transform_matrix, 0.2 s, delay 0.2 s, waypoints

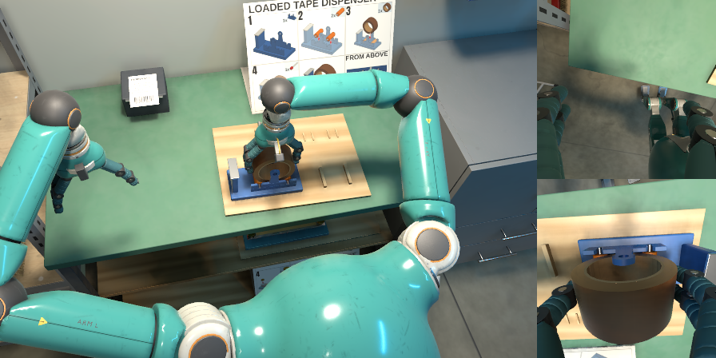R 460 -63 98, 0 0 -100, 21 98 0, 97, tips 0 -59 146, 12 55 147, -12 55 147. L 437 335 228, 0 0 -100, 0 -100 0, 126, tips 0 75 145, 12 -74 147, -12 -74 147. Base. Camera -131 238 1038, 49 -24 -84, -38 -92 4
right matrix: -0.977 0.215 0.003 0.460 0.215 0.977 0.000 -0.063 -0.003 0.000 -1.000 0.098; gripper: 0.097; thumb: 0.000 -0.059 0.146; index: 0.012 0.055 0.147; middle: -0.012 0.055 0.147
left matrix: 1.000 0.001 0.000 0.437 0.001 -1.000 -0.001 0.335 0.000 0.001 -1.000 0.228; gripper: 0.126; thumb: 0.000 0.075 0.145; index: 0.012 -0.074 0.147; middle: -0.012 -0.074 0.147
base: 0.000 0.000 0.000

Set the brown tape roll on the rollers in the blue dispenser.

right matrix: -0.977 0.215 0.002 0.460 0.215 0.977 0.001 -0.063 -0.002 0.001 -1.000 0.099; gripper: 0.100; thumb: 0.000 -0.061 0.146; index: 0.012 0.057 0.147; middle: -0.012 0.057 0.147
left matrix: 1.000 0.001 0.001 0.437 0.001 -1.000 -0.001 0.335 0.001 0.001 -1.000 0.229
